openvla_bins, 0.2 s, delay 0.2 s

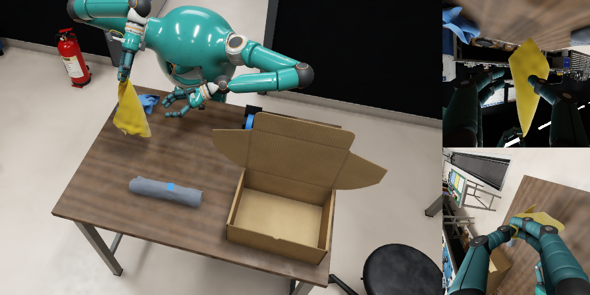R -325 -231 1181, -28 94 19, -30 -27 92, 0, tips 0 -6 143, 12 -2 142, -12 3 144. L -207 -150 1381, -92 38 15, 23 78 -58, 39, tips 0 29 146, 12 -28 147, -12 -27 147. Base. Camera 1184, 1 -60 -80

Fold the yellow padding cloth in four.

124 129 127 138 106 130 0 128 128 128 128 128 128 128 128 128 128 128 128 128 128 128 78 128 128 128 128 128 128 128 128 128 128 128 128
